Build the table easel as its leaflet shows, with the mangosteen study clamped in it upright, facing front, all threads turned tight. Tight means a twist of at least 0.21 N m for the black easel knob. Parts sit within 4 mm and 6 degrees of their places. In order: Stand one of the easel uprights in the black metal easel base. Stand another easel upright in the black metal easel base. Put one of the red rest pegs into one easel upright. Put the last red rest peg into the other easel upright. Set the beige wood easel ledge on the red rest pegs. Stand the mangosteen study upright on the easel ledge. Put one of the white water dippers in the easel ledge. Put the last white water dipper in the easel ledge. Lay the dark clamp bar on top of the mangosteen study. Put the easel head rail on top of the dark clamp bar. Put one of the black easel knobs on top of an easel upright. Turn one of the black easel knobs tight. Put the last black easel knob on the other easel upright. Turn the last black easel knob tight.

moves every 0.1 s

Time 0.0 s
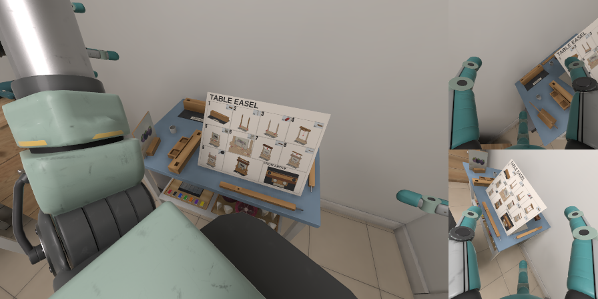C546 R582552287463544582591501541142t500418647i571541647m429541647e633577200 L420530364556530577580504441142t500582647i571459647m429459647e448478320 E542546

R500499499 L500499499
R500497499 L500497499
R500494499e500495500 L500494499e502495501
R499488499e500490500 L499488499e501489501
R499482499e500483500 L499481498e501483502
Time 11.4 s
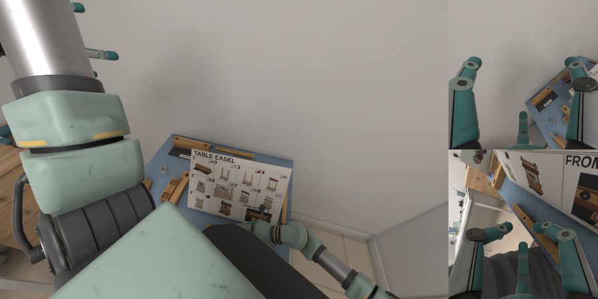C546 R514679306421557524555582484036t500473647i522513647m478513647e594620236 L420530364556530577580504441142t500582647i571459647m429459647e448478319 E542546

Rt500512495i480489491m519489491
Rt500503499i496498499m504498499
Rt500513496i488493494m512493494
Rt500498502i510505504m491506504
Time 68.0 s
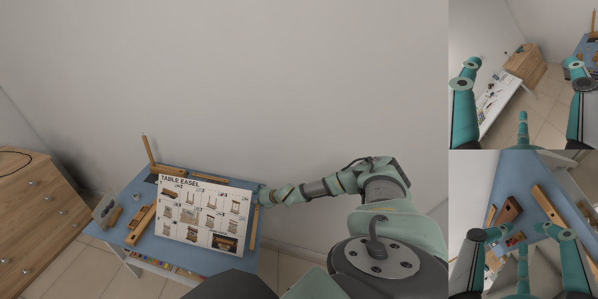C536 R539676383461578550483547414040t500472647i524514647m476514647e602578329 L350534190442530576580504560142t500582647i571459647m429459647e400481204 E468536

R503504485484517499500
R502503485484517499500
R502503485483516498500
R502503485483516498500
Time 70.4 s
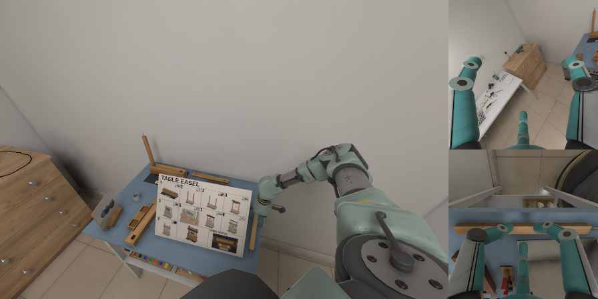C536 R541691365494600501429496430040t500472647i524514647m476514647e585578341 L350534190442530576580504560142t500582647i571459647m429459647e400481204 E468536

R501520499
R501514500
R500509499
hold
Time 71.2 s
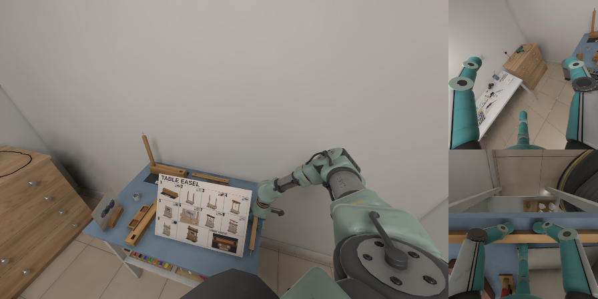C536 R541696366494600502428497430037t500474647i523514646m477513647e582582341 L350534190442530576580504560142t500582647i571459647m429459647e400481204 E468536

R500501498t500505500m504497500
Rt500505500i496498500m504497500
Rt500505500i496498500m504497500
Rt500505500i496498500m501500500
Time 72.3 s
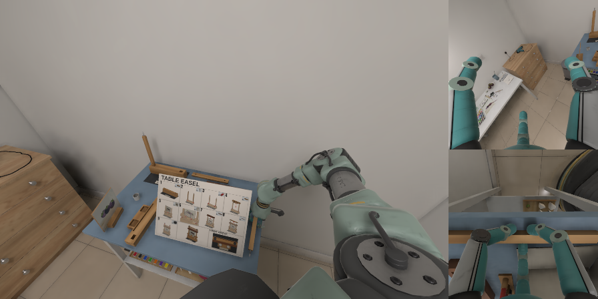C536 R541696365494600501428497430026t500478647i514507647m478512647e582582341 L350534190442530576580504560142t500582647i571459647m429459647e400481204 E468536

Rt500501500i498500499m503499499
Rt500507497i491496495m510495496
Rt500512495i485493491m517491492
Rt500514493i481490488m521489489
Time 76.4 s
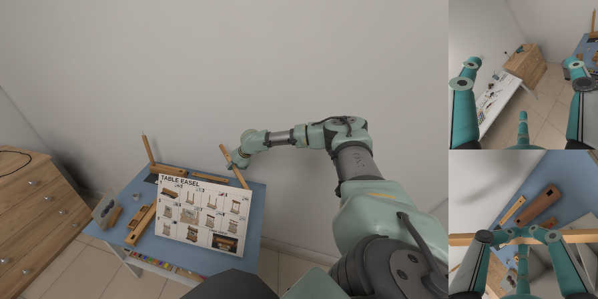C536 R513637403479589541496542409014t500487643i507498642m480511646e581558345 L350533190442530576580504560142t500582647i571459647m429459647e400481203 E468536

R475461490514484496500
R474461486514485495500
R474461481514485495500i486506494
R474463478513486494500
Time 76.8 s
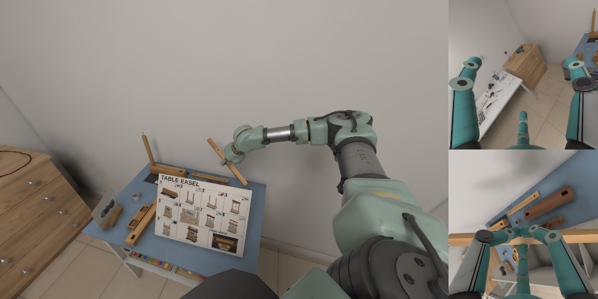C536 R504624399476582551515556418013t500487643i507498642m479511646e581554345 L350533190442530576580504560142t500582647i571459647m429459647e400481203 E468536

R475465475513487494500
R479471477511489495500
R484477481508492496500
R491486488505495498500
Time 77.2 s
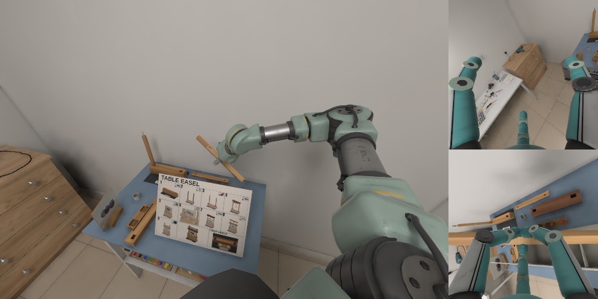C536 R497615392474577558528564428013t500487643i507498642m479511647e580551346 L350533190442530576580504560142t500582647i571459647m429459647e400481204 E468536

R496492493
hold
hold
hold
B502502499
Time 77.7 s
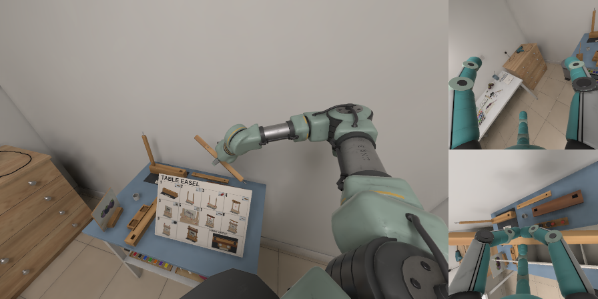C536 R496614391473576559529565430013t500487643i507498642m479511647e579550346 L350533190442530576580504560142t500582647i571459647m429459647e400481204 E468536

B507507497
Ri486506495m520487489 B514515493
R496499500 B522524489
B529531485
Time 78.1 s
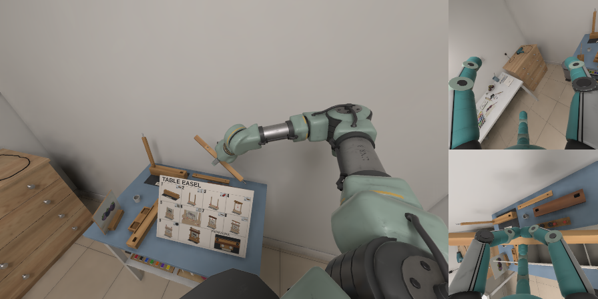C536 R494614391473576559529565429013t500487643i507498642m479512647e576551347 L349532190442530576580504560142t500582647i571459647m429459647e397481205 E468536

B535538483
R496499500500500499500 B540543480
B545547478
B547549477
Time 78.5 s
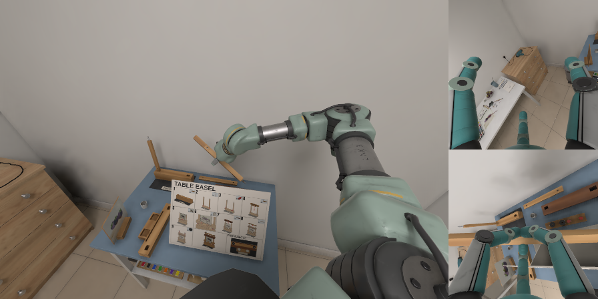C536 R495614391473576559530564430013t500487643i507498642m479512647e578550347 L350534191442530576580503560142t500582647i571459647m429459647e400481205 E468536

B548550477
R502498499t500505498m520486488 B548549477
B546548477
B543545479
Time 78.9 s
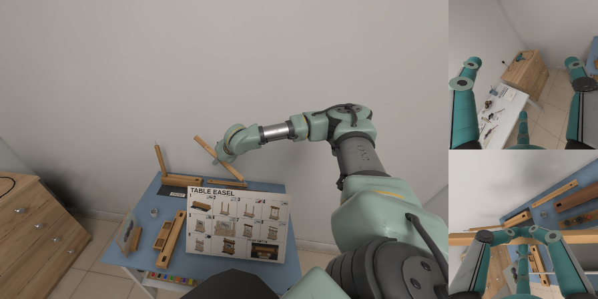C536 R496614391474577559530564429013t500487643i507498642m479512647e579550346 L350534190442530576580504560142t500582647i571459647m429459647e401481204 E468536

B539541481
B534536484
B527529486
B520521490
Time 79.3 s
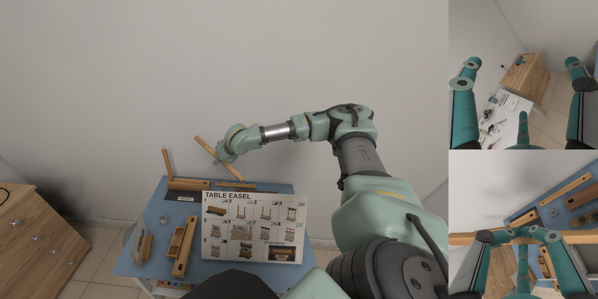C536 R497614391474577559530564429013t500487643i507498642m479512647e581550346 L351534190442531576580503560142t500582647i571459647m429459647e403481203 E468536

B512513494
B505507497
B504506497
B508513494
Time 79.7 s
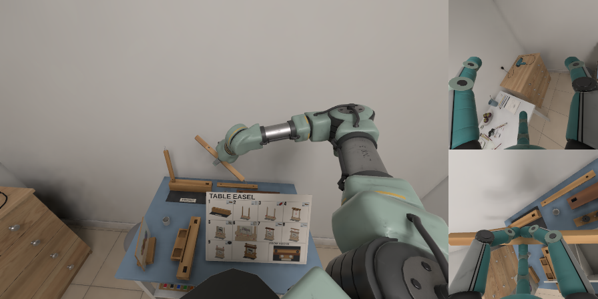C536 R497613391473576559529564429013t500487643i507498642m479512647e580550345 L351533190442530576580504560142t500582647i571459647m429459647e401481203 E468536

B514523491
B520533487
B525542483
B530549480
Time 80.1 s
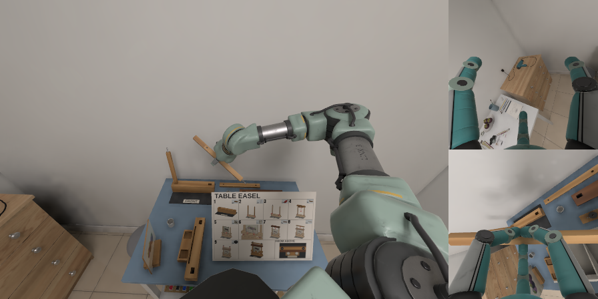C536 R494614391473576559529564429013t500487643i507498642m479512647e575550346 L349533190442530576580504560142t500582647i571459647m429459647e397482203 E468536

B533553479
Rt500504498i486507495 B535556477
B536558476
R504499499 B536558476
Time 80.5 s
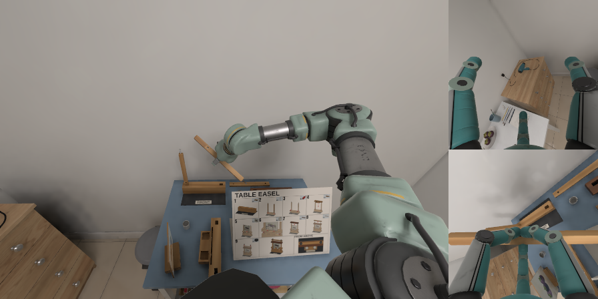C536 R496614391474576559530564429013t500487643i507499642m479512647e579550346 L350533190442530576580504560142t500582647i571459647m429459647e401481204 E468536

B535557477
B533554477
B531550479
Rm521487488 B527544482
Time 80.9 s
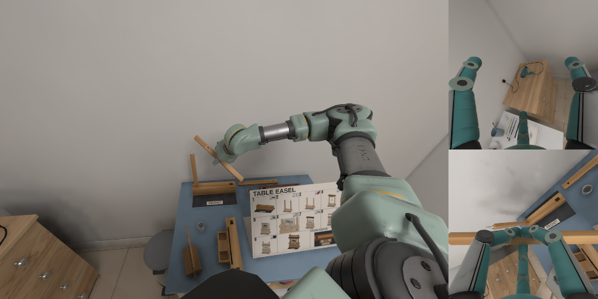C536 R496614391474577559530564429013t500487643i507499642m479512647e580550346 L350534190442530576580503560142t500582647i571459647m429459647e402481204 E468536

B522537486
B517528489
B511518492
B505508496
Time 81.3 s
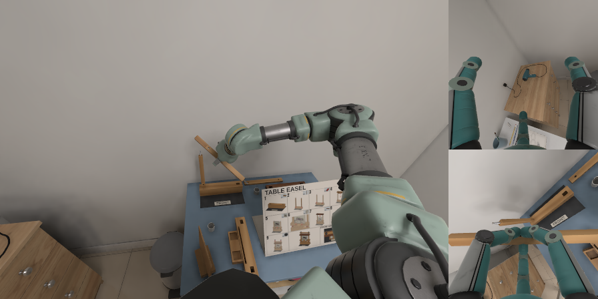C536 R497614391474577559530564429013t500487643i507499642m480512647e582550346 L351534190442530576580503560142t500582647i571459647m429459647e403481204 E468536

hold
hold
Ri486507495
Rm520486488
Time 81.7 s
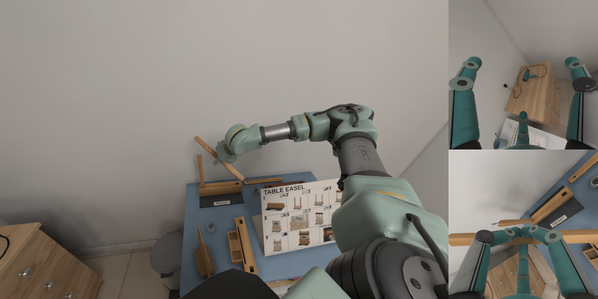C536 R496614391473576559529565429013t500487643i507499642m480512647e578550346 L351533190442530576580504560142t500582647i571459647m429459647e400481203 E468536

hold
hold
hold
hold
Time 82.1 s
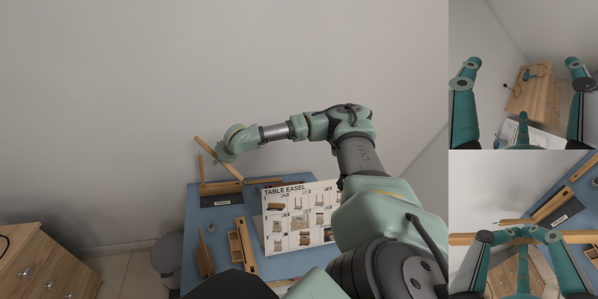C536 R496614391474577559530564429013t500487643i507499642m480512646e579550346 L350534190442530576580503560142t500582647i571459647m429459647e401481204 E468536

Rt499504498
Rt499504498
Rt499504498
Rt499504498
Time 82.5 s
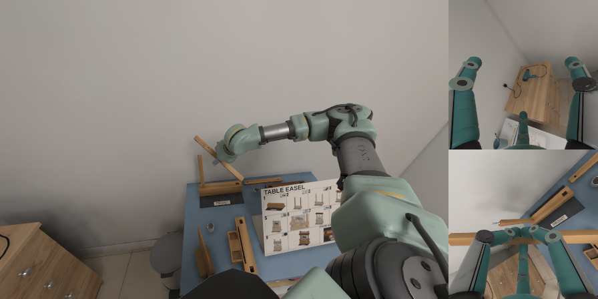C536 R496614391473576559529564429013t500487643i507499642m480512646e579550346 L350533190442530576580504560142t500582647i571459647m429459647e400481204 E468536

R499498499500500501500t499504498
R498497500500501503500t499504498
R497496501500502506500
R493494502501504511500
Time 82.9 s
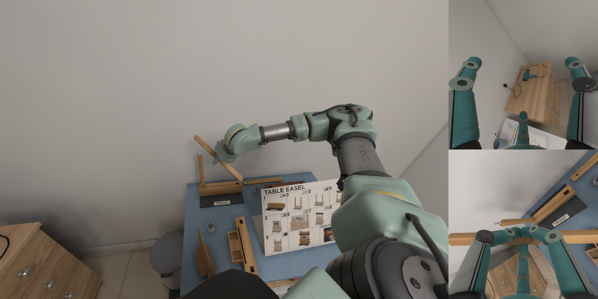C536 R495613391472576559527565429013t500487643i507499642m480512646e579551346 L350533190442530576580504560142t500582647i571459647m429459647e401481204 E468536

R489493503501505516500
R486491504501506520500t499503498
R483491505500506521500t499503498
R482490505500507522500t499503498
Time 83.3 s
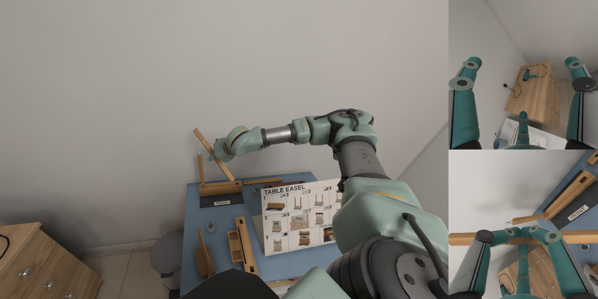C536 R490611393461569561508569428013t500487643i507499642m480512646e581554345 L350533190442530576580504560142t500582647i571459647m429459647e400481204 E468536

R480489504499507522500t499504498m521486488
R480489503499507522500t499504498
R479488502498507522500t499504498
R479489502497507522500t499504498
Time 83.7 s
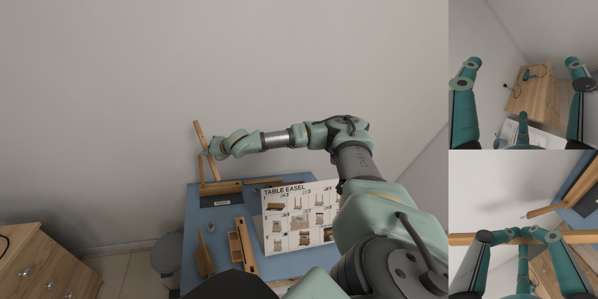C536 R483607395450558564485567427013t500487643i507499642m480512646e580559346 L350533190442530576580504560142t500582647i571459647m429459647e400481204 E468536

R478489501497506522500t499504498
R479489501496506522500t499503498
R479488500496506522500t499503498
R480488500495506521500
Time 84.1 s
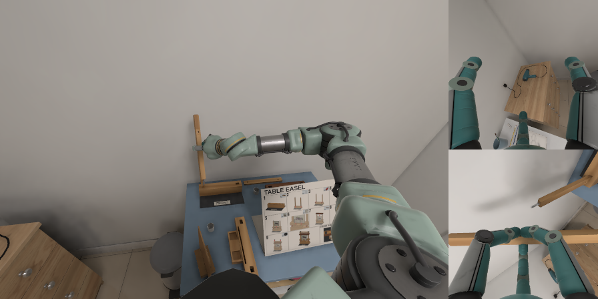C536 R475604395441547566463557426014t500487643i507498642m480512646e578564346 L350533190442530576580504560142t500582647i571459647m429459647e400481204 E468536

R480488499494506521500t499504499
R481488499494506521500t499504499
R482488500493506522500t499503499
R483488500493506522500t499503498
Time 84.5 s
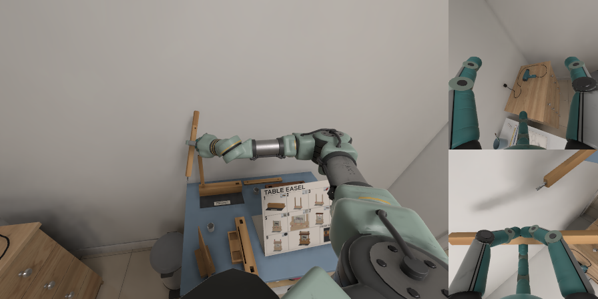C536 R468600395436537567445539426013t500487644i507499643m480512646e575570347 L350533190442530576580504560142t500582647i571459647m429459647e400481204 E468536

R484488500493506522500t499503498
R485488499492506521500t499504498e489518500
R487489500492505521500t499503498e489516500
R487489500492505520500t499503498
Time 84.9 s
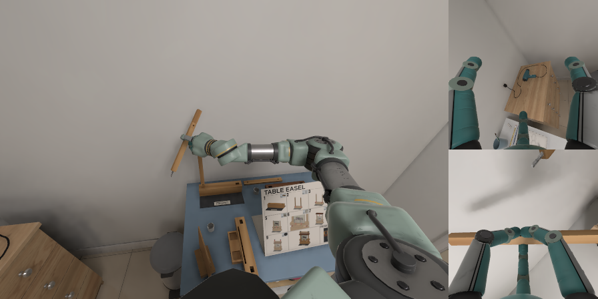C536 R462596396432527569433517428013t500487643i507499642m480512646e572576346 L350533190442530576580504560142t500582647i571459647m429459647e400481203 E468536

R489490500492505520500t499503498
R490490500491505520500t499503499
R492490501491505520500t499503499
R494491501491505520500t499503499
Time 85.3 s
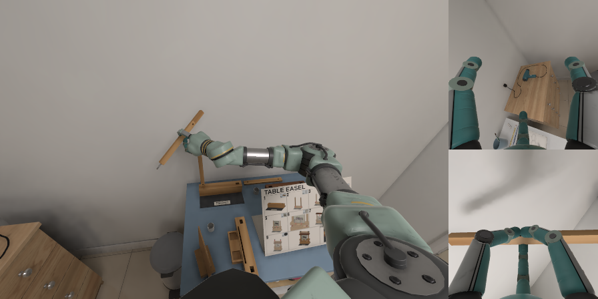C536 R458593396431518570428493431014t500487643i507499642m480512646e569582346 L350533190442530576580504560142t500582647i571459647m429459647e401481204 E468536

R495491502491505520500t499504498
R496492502490505520500t499504498
R497493503490505520500t499503498
R499494503490505520500t499503498
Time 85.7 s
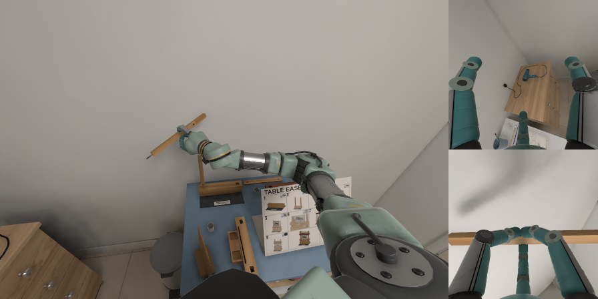C536 R456590397432511573429468438014t500487643i507499642m480512646e566590344 L350533190442530576580504560142t500582647i571459647m429459647e401481204 E468536

R501495504490505520500
R503495505490505520500t499503499
R505497506490505520500t499503499
R507498506490506520500t499503499e493520491
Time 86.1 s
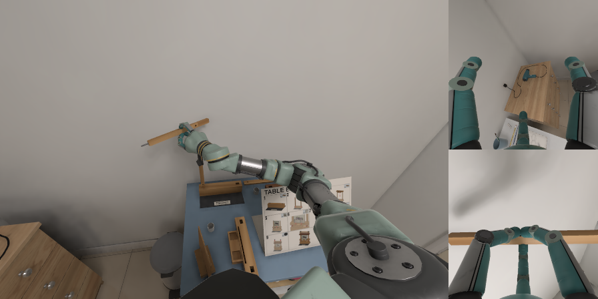C536 R457589399435504576435445447014t500487644i507499642m480512646e563597341 L350533190442530576580504560142t500582647i571459647m429459647e401481204 E468536

R509500507490506520500t499503498
R511500507490506520500t499503498
R513502508490506519500t499503498
R514504508490506519500t499503499
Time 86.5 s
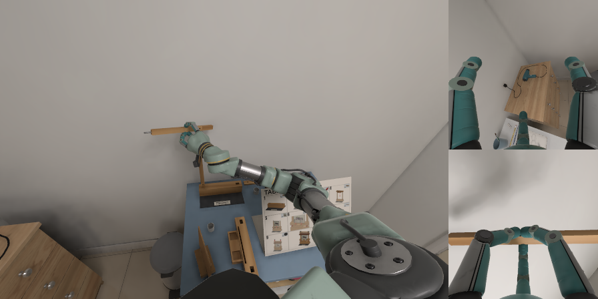C536 R460589402440499580447425460014t500487643i507498642m480512646e562604337 L350533190442530576580504560142t500582647i571459647m429459647e401481204 E468536

R516506509490507519500t499503499i487507495
R518508510491507520500t499503498
R520510510491507520500t499503498
R523512511491507520500t499503498
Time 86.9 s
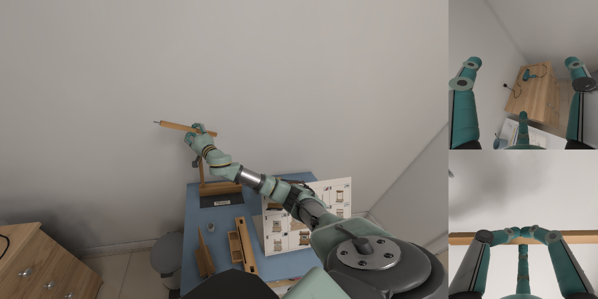C536 R465592406447496584464411473014t500487643i507498642m480512646e561612332 L350533190442530576580504560142t500582647i571459647m429459647e401481204 E468536

R526514510491507520500t499503498e498521482
R528517511491508519500t499503499
R530520510491508519500t499503499
R532523510491509519500t499503499
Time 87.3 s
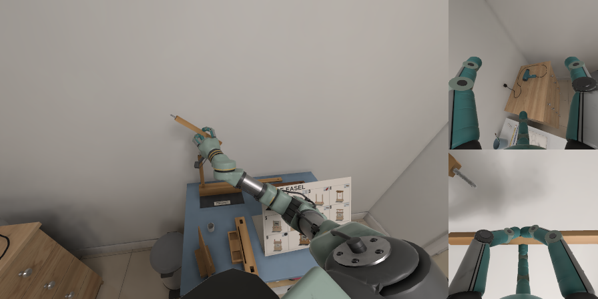C536 R474598410455495589483402486014t500486643i507498642m479512646e561620325 L350533190442530576580504560142t500582647i571459647m429459647e401481204 E468536

R534526509491509520500t499503498
R537529509492509520500t499503498
R538532508492510520500t499503498e497523472
R540535507493510520500t499503499
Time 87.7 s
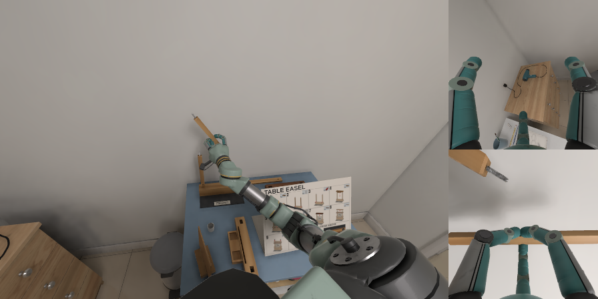C536 R486608414466495594506400497014t500486643i507498642m479512646e560628316 L350533190442530576580504560142t500582647i571459647m429459647e401481204 E468536

R541538505493511519500t499503499
R543541503493511519500t499503499
R543543501493511519500t499503498
R543545500494511519500t499503498
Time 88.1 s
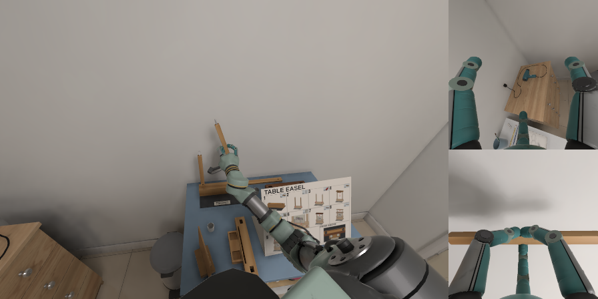C536 R501622416479497598528404504014t500486643i507498642m479512646e558636305 L350533190442530576580504560142t500582647i571459647m429459647e401481204 E468536

R540547498494511519500t499503499e484517469
R536548496495510518500t499503499e481515471
R530545496496508515500t499503499e480512476
R521539496497506511500t499503498m521487487e478509481
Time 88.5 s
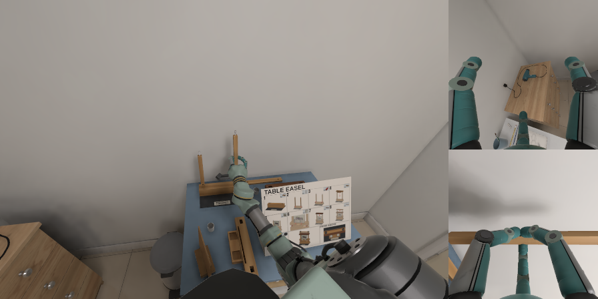C536 R514638415490500600548413505014t500486643i507498642m479511646e552641295 L350533190442530576580504560142t500582647i571459647m429459647e400481204 E468536

R513531497498504506500t499503498e480506487
R506520498499502503500t499503499
R502512499t499503499
Rt499503499
